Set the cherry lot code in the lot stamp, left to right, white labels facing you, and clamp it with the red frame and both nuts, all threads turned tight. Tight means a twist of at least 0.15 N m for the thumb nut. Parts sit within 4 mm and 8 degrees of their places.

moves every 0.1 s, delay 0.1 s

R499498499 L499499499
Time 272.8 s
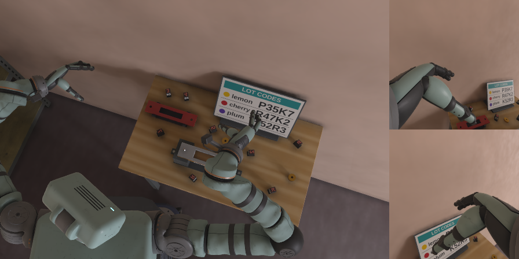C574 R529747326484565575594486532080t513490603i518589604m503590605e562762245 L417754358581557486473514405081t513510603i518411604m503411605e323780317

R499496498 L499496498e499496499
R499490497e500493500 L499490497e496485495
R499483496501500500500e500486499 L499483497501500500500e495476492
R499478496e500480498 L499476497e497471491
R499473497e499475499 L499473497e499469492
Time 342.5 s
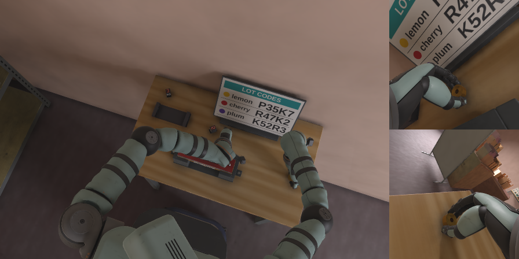C574 R591849303499600500520500402024t513521605i520558606m505557605e588778259 L528849339500600500485500401025t513481605i520444606m506444605e461765316

Rt500504499i500495499m500499499 Lt501489498i500506499m500501499
Rt501511498i499494499m500498499 Lt501487497i499506498m500501498
R498497499t500508498i500496499m500501499 L498497500m500503498
R497489499t500508498m500499499 L498490500i499507498m500504499
R493481500500502499500t500508498i499495499m500497499 L499481499t501490498
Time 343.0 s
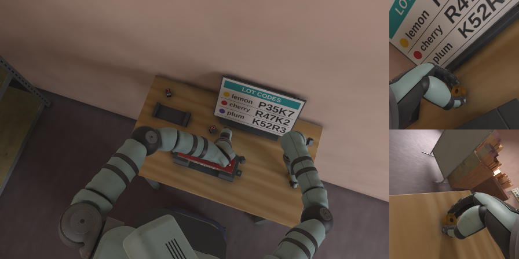C574 R590848303499600500520500402022t513522604i520557606m505557605e588778259 L528848339499600500485500401022t513479604i520445606m506444605e461765316

R480476502500506500500 L499469499500499500500e498479508
R466473505500511500500t501508499i499494499m500496499 L498458499500497500500t501489498m499505498e497471510
R458474506500515500500t501510498i499493498m500496499 L492453498500496500500t501488497i498508498e492468512
R454477506500517500500t502511497m500495498 L486453495500496500500t501486497m499506498e488467512
R454479506500518501500t502512497i499493498 L476458492500496500500i498508498m500505498e480467513
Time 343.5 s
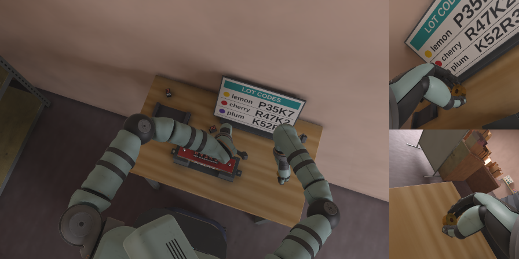C574 R576836305500600501502501400022t512522604i520556606m505556605e590770262 L526829338500600500489500401021t513479605i520445606m505445605e458752321

R456480506499519501500 L466465489500496500500e476470512
R457481505499519501500 L459475486499496500500
R456480506500518500500m500496499 L454483484499495501500
R454480506500518500500 L451489483500495501500
R454480506500519501500 L452493484500496501500
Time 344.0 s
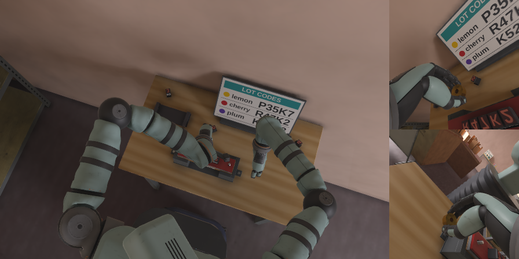C574 R552827309501600500468500405021t513522604i521556605m505556605e587765268 L506815331500600500497500400021t513479605i520445606m505445605e444737327

R454481506500517501500 L456500485500496501500
R456484506500514501500 L462508487
R467492505500510501500 L477515492499498501500
R480500503500505501500 L491517497
R491503500 L499510499
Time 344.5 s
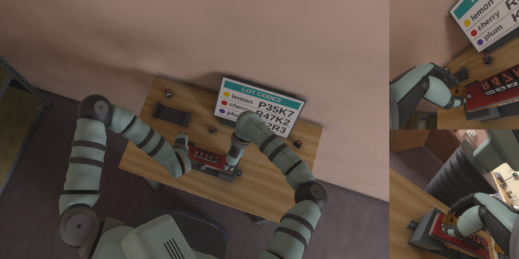C574 R531820312500600500445500416021t513522604i521556605m505556605e581764274 L488819325500600500502500400021t513479605i520445606m505445605e432735329

R498501499501501500500
hold
L500498498
hold
hold
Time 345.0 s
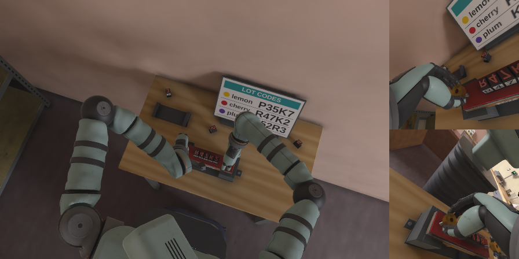C574 R530821312500600501444500417021t513522604i521556605m505556605e580765274 L489821325500600500502500400021t513479605i520445606m505445605e432737329

hold
R500498499
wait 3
R500499498 L499499499
R500501498 L500501499
R500502498 L500502498
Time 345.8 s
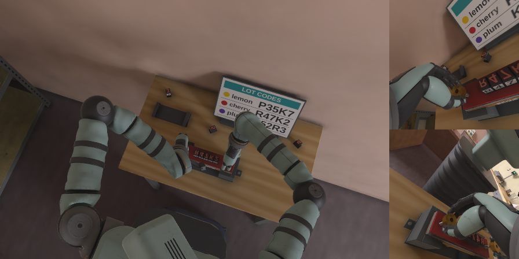C574 R530821312500600501444500417021t513522604i521556605m505556605e580765274 L488821326500600500502500400021t513479605i520445606m505445605e432738329

R500503499 L500502498
R500504499 L500503499
R499504499 L500504499
R499504499 L499504499
R500503499 L499502499
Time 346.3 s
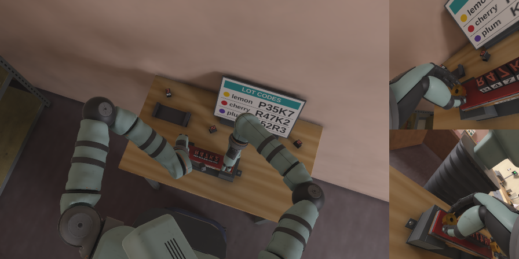C574 R530824312500600501444500417021t513522604i521556605m505556605e580767274 L489824325500600500502500400021t513479605i520445606m505445605e433740329

hold
hold
R500500499500511500500 L500499499500511500500
R500500499500524500500 L500499499500524500500e480499501
R500499499500538500500 L499499499500537500500
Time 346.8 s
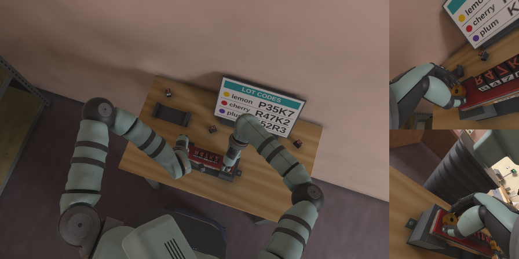C574 R530825312500600500439500421021t513522604i521556605m505556605e581768273 L489824325499600500495500400021t513479605i520445606m505445605e431740329

R500500499500548500500 L499500499500547500500e464491499
R500500499500552500500 L499500499500552499500
R500499499500553501500 L499499499499553499500e475479496
R500499499500554501500 L499499499500554500500
R500500499500554501500 L499499499500554500500
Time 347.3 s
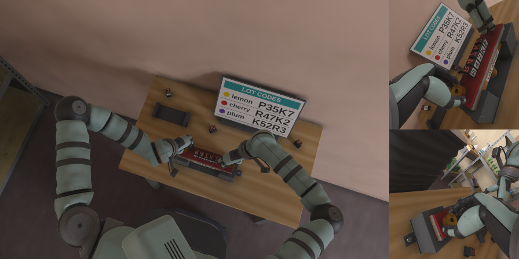C574 R530825312501600500400501505021t513522604i521556605m505556605e597770254 L489824325500600500415500447021t513479605i520445606m505445605e414731328

R500500498500553501500 L500499500499553500500
R500500498500553500500 L500499500499553500500
R499500498500553500500 L500499500500553500500e536487499
R499499499501553501500 L500499500500553501500i499509497m500504499
R499499499501554501500 L499499500500552501500
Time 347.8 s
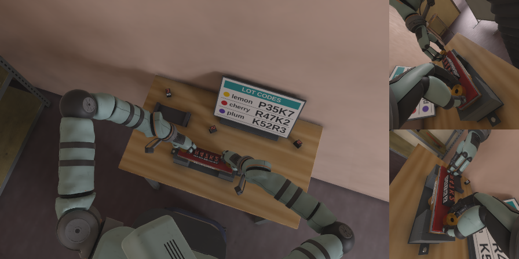C574 R530825311501600499442501582021t512522604i521556605m505556605e599774246 L489825325501600501406501535021t513479605i520445606m505445605e426722327

R499499500501555500500e468542503 L500499500500553501500e530514500
R499499500501554499500 L500499500500553501500e527520501
R499499499500552499500 L499499500500551501500
R499499499500543499500 L500499500500541501500
R499499499501531499500t502509498i499495499m500497499 L501499499500530501500t500490498i499507498m500504499
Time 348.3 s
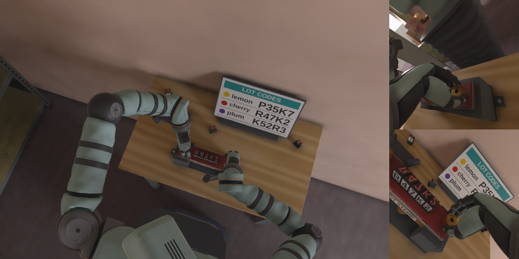C574 R530825311499600499545501589021t513522604i521556605m505556605e576800247 L488825325500600500486500599021t512479605i520446606m505444605e445729326

R500499499501519499500t500503500i500498500m500499500 L500499499500519500500t500497499i499503499m500501499
R500499499500509499500t500499500i500501500m500501500 L500499499500509500500t500501500i500499500m500499500e501506500
R499499500500496499500t500499500i500501500e509494504 L500499499500495500500t500501500
R499499500500483499500t500498500i500502500m500502500e532478507 L500499499500481500500t500502500i500498500m500498500
R500499499500467500500t500498500i500502500m500503500 L500499499501467500500t500502500i500498500m500497500
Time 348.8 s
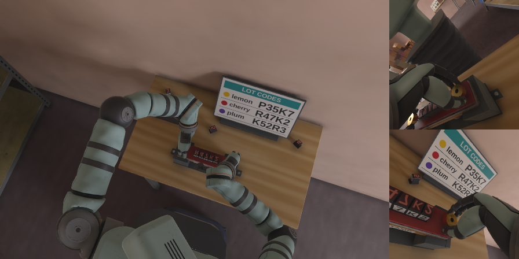C574 R530825311500600500562500579024t513520605i521557606m505557605e570804246 L488825325500600500506500600024t513480605i521444606m505443605e447730326

R500499499500455500500t500496500i500504500m500504500 L500499499501455500500t500505500i500493500m500494500
R500498499500449500500 L500498499500450499500t500503500
R499497498500448501500i500503500 L499498499500449499500i499496500m500497500
R499497498500448501500t500499500 L499498499500449500500
R500498499500448501500i499501500m500501500 L500498499500448499500
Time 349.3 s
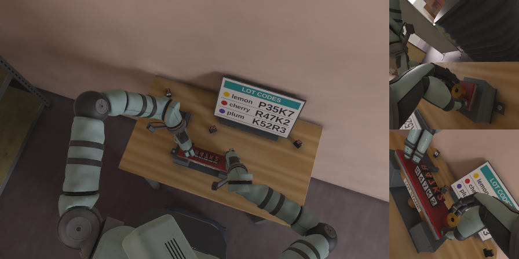C574 R530825311501600500486501599032t513516605i521561606m505561605e594783246 L489825325499600500432499573034t512484605i521437606m505437605e429727328

R500498500500448501500 L500498499500448499500t500499500
R500497501500449501500 L499499499500449499500
R501497501500449501500e498482519 L499499500500450500500
R500497501500449501500 L499499500501450500500
R499497500500449502500 L499499499501450500500
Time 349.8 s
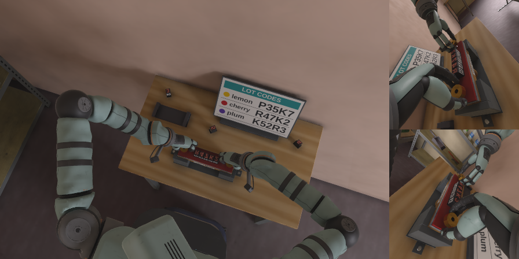C574 R530825311501600500406501535033t513516605i520562606m505562605e599766254 L489825325500600499403499475033t512483605i520437606m505437605e421724327

R499497499500449501500 L499499499501449500500
R498498499500449500500 L499499499501449500500e522519503
R498499499500450500500 L500498499501451500500
R499498499500455500500 L501498499501456500500e532511500
R499498499500463500500t500503500i500496500m500498500 L501499499501464500500t500496500i500504500m500503500
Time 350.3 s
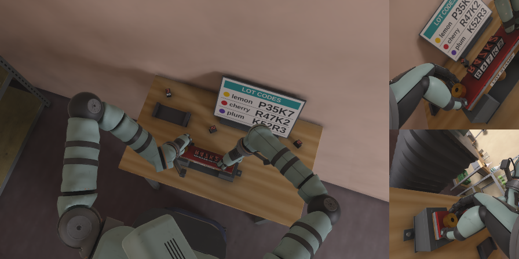C574 R530825311499600501417500445033t513516605i520562606m505562605e586766269 L488825325500600499465499406033t512483605i520437606m505437605e431732329

R499498499500481499500t500506500i500494500m500495500 Lt500494500i500507500m500505500
R499499498500500499500i500494500 L501499498501500501500
R500499498500514499500t500505500i500494500m500495500 L500498499501513500500t500494500i500507500m500505500
R500499499500523500500t500499500i500499500m500495500 L500498499500524500500t500500499i500502499m500505500
R499499499500535500500t501501500i500498500m500500501 L500499499500536500500m500505500e473493501
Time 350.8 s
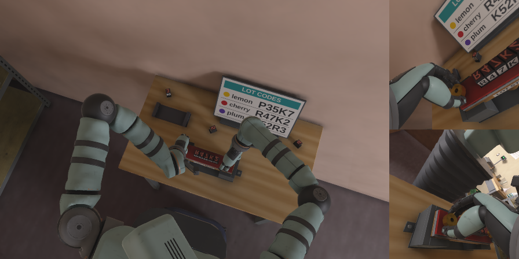C574 R530825311500600500426500433024t512520605i520557606m505558605e584765270 L488825325500600500479500402024t512479605i520443606m505442605e433733328

R500499499500545500500t501506499i500496499m500499500 L500499499500545500500t500495499i500505499m500501500
R500499499500549500500t502512497i499494498m500498498 L499498499500549500500t501488498i500506499m500501499e474484497
R500498499500550500500t502515496i499493498m500495497 L499498499500550500500t501484497i499508499m500503498
R500498499500551501500 L500498499499551500500t501485496i499508498m500505498
R500498499500551501500i499492498m500494498 L500498500499551499500
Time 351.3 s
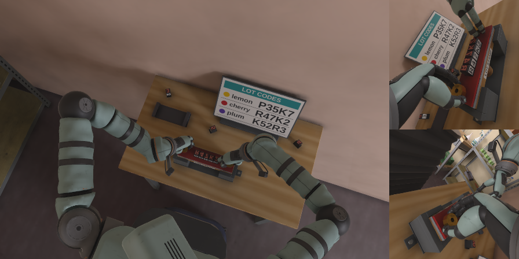C574 R530825311501600500400501507022t512521604i520556606m506557605e597766257 L489825325499600501414500448022t513478605i521444606m505444605e420727328

R499498498500550501500 L499498500499551499500
R499498498500549500500 L499498500500551500500
R499498499501550500500e493530487 L500498500500550501500e518504502
R499498500501551500500 L500498499500550501500
R499498500501551500500 L499498499500550500500
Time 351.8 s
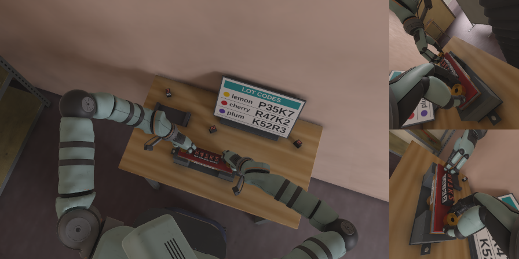C574 R530825311500600499448501586021t512522604i521556606m506557605e600771247 L489825325500600500409500541021t512478604i521445606m505444605e424724327

R499498500501551500500 L500498499500549500500
R499497500501551499500 L500498500500550501500
R500498499500549499500 L500498499500548501500
R500497499500540499500 L500498499500539500500
R499497499500529498500t501510498i499494499m499495499 L500498498500528500500t501490498i498507498m500504498
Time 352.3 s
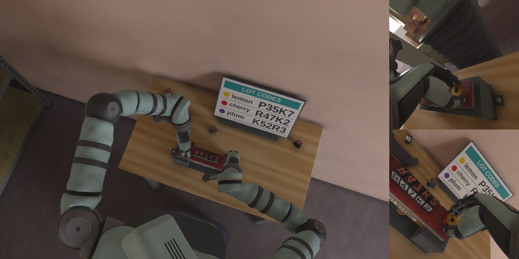C574 R530825311498600500539501592022t512522604i521555606m506557605e584792249 L488825326500600500480500598021t512478604i521445606m505444605e440730327

R499498499500518498500t500503500i500498500m500499500 L499498498500518500500t501497499i499502499m500502499
R499498499500508499500t500499500i500501500m500501500e489507502 L499498499500508500500t500501500i500499500m500499500
R499498499500495499500i500502500m500502500 L500498499501495501500t500501500i501498500e502498499
R500498499500482499500t500499500i500502500m500502500 L500498499501482501500t500501500i500498500m500498500
R500498499501467500500t500498500i500503500m500503500 L500498499500467500500t500502500i500497500m500497500
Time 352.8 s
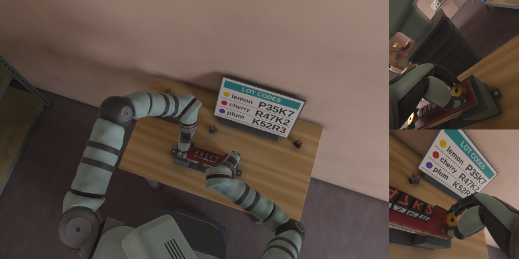C574 R530825311500600500562500579025t512520605i521557606m506558605e574798250 L488825325500600500506500600024t512480605i521443606m505443605e447730326

R499499499500455500500t500496500i500504500m500504500 L499500499500455499500t500505500i500494500m500494500
R499498499500449500500t500497500i500504500m500502500 L499499499500450499500t501505500i500495500m500496500
R499498499500448501500m500502500 L498498498500448499500t501503500m500498500
R499498499500448501500 L499498498500448500500i499500500
R500498498500448501500i499501499 L500498499500448500500t500499500
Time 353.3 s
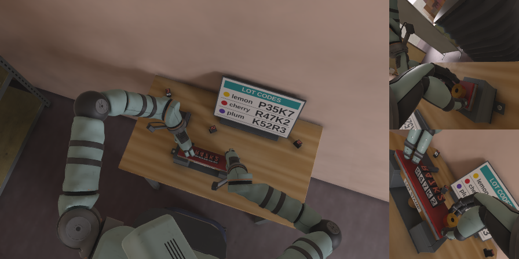C574 R530825311501600499477501597032t512517605i521562606m506562605e598775247 L488825325499600500425499566034t513484605i521437606m505437605e426726328

R501498499500448501500 L500499500500449499500
R501498500500448501500e505467517 L499499500500449499500
R501498501500449501500 L498499499500449500500
R500497501500450501500 L499499499501450500500
R498497501500449501500 L500498499501450500500
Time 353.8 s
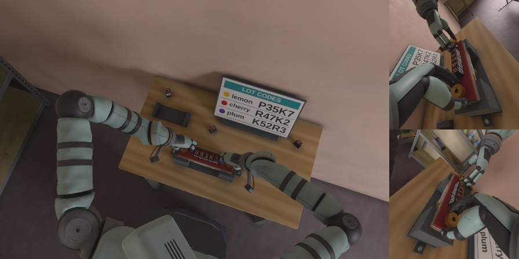C574 R531826311501600500407501536033t512516605i520563605m506562605e600761255 L489825325500600499403499474033t513483605i520438606m505438605e421724327

R498498500500448501500 L499499499501449500500
R498497499500449501500 L499499499501449500500e517520504
R499498499500450500500 L499499499501451500500
R499499499500455500500 L501498499501456500500e532512500
R499498500500463500500 L501497498501464500500
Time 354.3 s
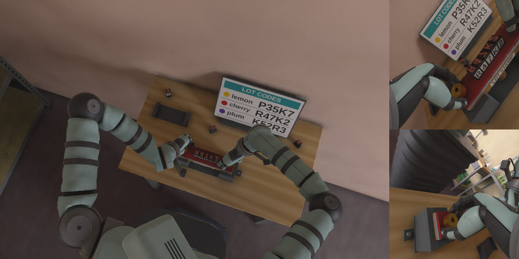C574 R530825311500600500413500452033t512516605i520563605m506562605e589764268 L488825326500600499457499410033t513483605i520438606m505438605e427732329

R499498499500478499500 L501498498501480500500
R499499498500493499500
L500499499501499500500
L500499499
hold
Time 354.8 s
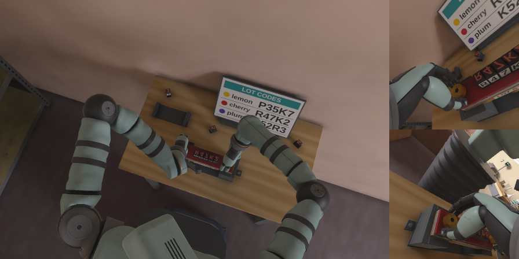C574 R530825311500600500435500424033t512516605i520563605m506562605e582763274 L488825325500600500490500401033t513483605i520438606m505438605e435734328

hold
hold
L500499499
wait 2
R500498499500503500500t501504500i500498500m500497500 L500498499500503500500t500497500i500505500m500503500
R500498499500507500500t501506500i500496500m500495500 L500498499500507500500t500494500i500507500m500505500
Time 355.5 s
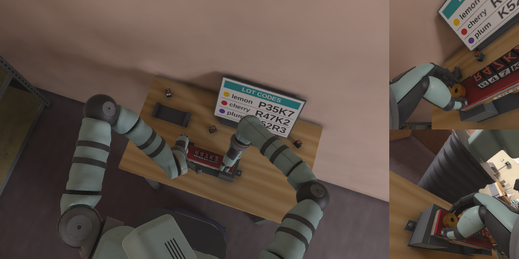C574 R530825312500600500433500426033t512517605i520562605m506562605e582763273 L489825325500600500488500401032t513483605i520439606m505438605e435734328

R499499499500514500500m500495500 L500499499500514500500i500507500m500505500
R499499499500523500500t500505500i500496500m500495500 L500499499500523500500t500495500i500507500m500505500
R500499498500535500500t500500499i500496500m500495500 L499499499500535500500t500500499m500505500e473492501
R500499498500545500500t500499500m500499500 L499499499500545500500i500502499m500503500
R500499499500549500500t501503499i499500500m499498499 L499498499500549500500t500494498i499504498m500502499e475485498
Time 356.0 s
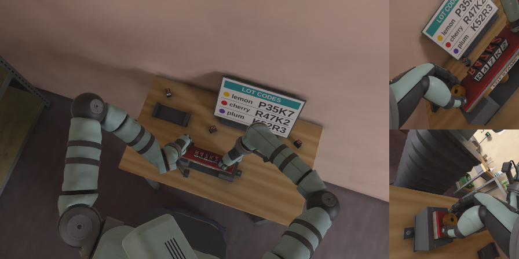C574 R530825311500600500408500462024t512521605i520558605m506557606e589764267 L489825325500600500447500415023t513481605i520445606m505444606e428732329

R500499499500550500500t501509498i500499499m499497498 L499498499500550500500t500488498i499506498m500503498
R501499499501550500500t502514497i499497499m499494498 L499498499499551500500t500484497i499508498m500504498
R500499499501550500500t501513497i500495499 L499499500499551500500t500486497
R499498498500550501500m500493498 L499498500500550500500m500505498
R498498498500549501500 L500498500500550500500
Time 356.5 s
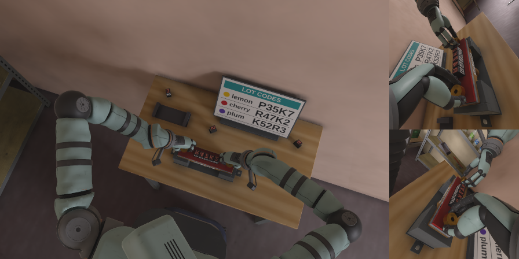C574 R530825311501600499421501561021t513523604i520558605m505556605e602761252 L489825325500600501400500504021t513479604i521446606m506444605e421723327

R499499499500549501500i499495499 L500498500499550500500e517506502
R499498500501551500500 L500498500500551500500
R499498500501551500500 L500499500500550500500
R499498500501551500500 L500498500500550501500
R499498500500551499500 L500498500500550501500
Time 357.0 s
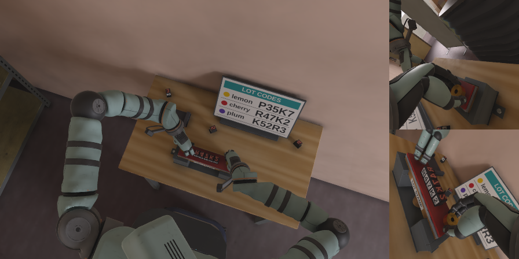C574 R530825311499600499494501600021t512523604i520557605m505556605e597774249 L488825325500600500438500578021t513479604i521446606m506444605e429727328

R499498500500549499500 L501498500500549500500
R499498499500540498500 L501498500500540500500
R499498499500528498500t501509498i499497499m500495498 L501498500500528500500t500490498i499506499m500504499
R499498499500518499500t500503500i500499500m500498500 L501498499500518500500t500497500i500502500m500501500
R499498499500508499500t500499500i500501500m500501500e489508503 L501498499501509500500t500501500i500500499m500499500
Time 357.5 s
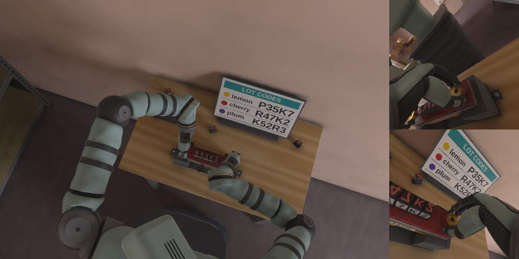C574 R530825311499600500562501578022t512522604i520557605m505556605e579793253 L488825325500600499505501600022t513479604i521445606m506444605e445731326

R499498499500495499500t500499500i500501500m500501500 L501498499501496500500t500502500i500499500
R499498499500482499500t500498500i500502500m500502500 L501498499500482500500t500502500i500498500m500498500
R499498499500467499500t500498500i500503500m500502500 L500498499500468500500t500502500i499498500m500498500
R500499499500455500500t500496500i500504500m500504500 L499499499500456500500t500504500i499494500m500495500
R500498499500450500500i500502500 L499499499500452500500t500503500i499493499m500497500
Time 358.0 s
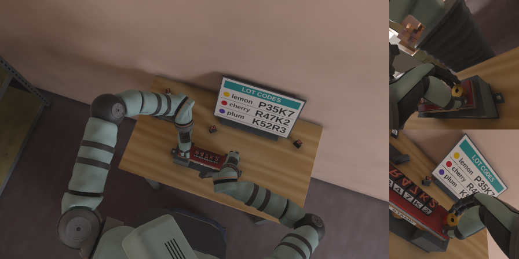C574 R530825311500600500534500594027t512519605i520560605m505559606e585788253 L489825325500600500475500597027t513482605i521442606m506441605e441730327

R499497499500448500500 L499498499500451500500t499502500i499495499e470490502
R499498499500448500500t501499500 L499498499500451499500i500498499
R500499499500448501500 L500498499500451499500
R500499499499449501500 L500499499500451500500i500501500m500499500
R501498500500451501500 L499499500500452500500
